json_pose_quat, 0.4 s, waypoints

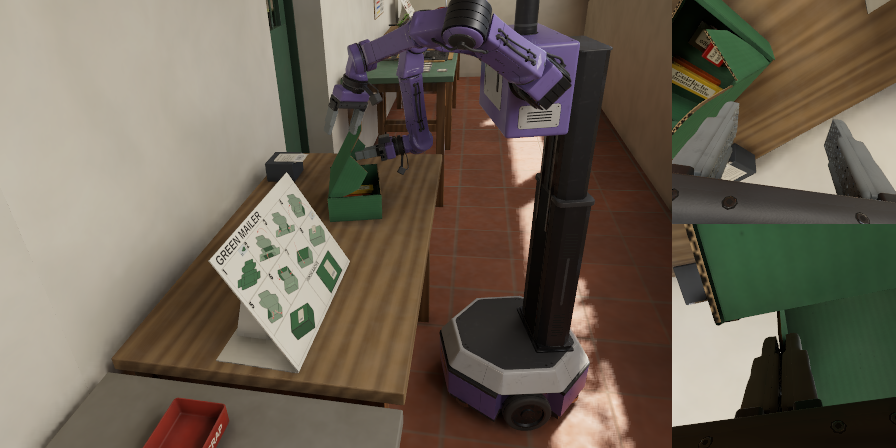R 530 -157 127, 98 -3 -17, 3 100 2, 6. L 574 102 310, 34 -8 -94, 79 56 24, 75. Base. Camera 515 1518 781, 6 -88 -48, -100 -2 -8
{"right": {"position": [0.530, -0.157, 0.127], "rotation": [0.643, 0.019, 0.765, -0.003], "gripper": 0.006}, "left": {"position": [0.574, 0.102, 0.310], "rotation": [0.172, 0.466, 0.866, 0.048], "gripper": 0.075}, "base": [0.000, 0.000, 0.000]}

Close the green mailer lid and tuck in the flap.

{"right": {"position": [0.530, -0.157, 0.126], "rotation": [0.643, 0.019, 0.766, -0.003], "gripper": 0.000}, "left": {"position": [0.578, 0.002, 0.303], "rotation": [0.087, 0.683, 0.721, 0.071]}}
